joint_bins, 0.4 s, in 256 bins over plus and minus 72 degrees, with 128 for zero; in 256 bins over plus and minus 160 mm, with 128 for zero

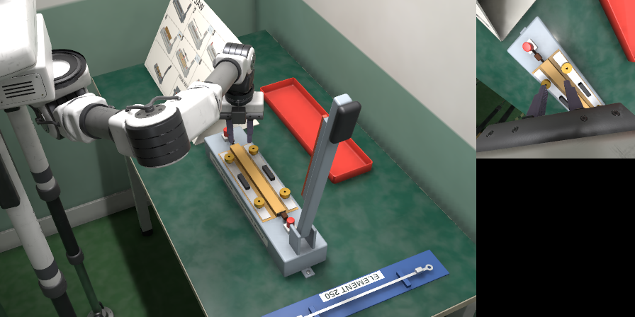R joints 67 111 -91 128 -73 76 166, 616 -10 136, 0 1 -100, 95 -30 0, 33. Torso joints 576. Base. Camera 359 -1028 1055, 17 71 -69, 96 -27 -3

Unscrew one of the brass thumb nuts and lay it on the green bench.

120 125 121 120 123 126 131 77 128 128 128 128
